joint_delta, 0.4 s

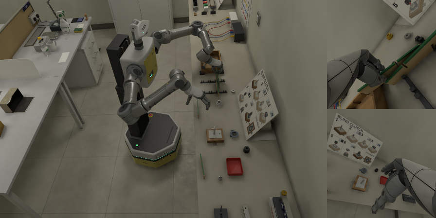R joints 58 89 -25 104 -95 85 -149, 560 -381 341, 0 0 -100, 100 0 0, 104, tips 9 -10 133, 25 112 135, 7 113 135, -11 113 131. L joints 62 62 -60 119 -140 95 -109, 580 258 75, 1 27 -96, -98 -18 -7, 0, tips 17 -42 134, 26 -59 135, 6 -58 135, -11 -44 69. Torso joints 653. Base. Camera 809 -1428 1445, -28 63 -72, 95 30 -11

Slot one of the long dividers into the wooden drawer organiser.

L489542543506545452518499t501487496i499507498m500507497r500499495 B500500500
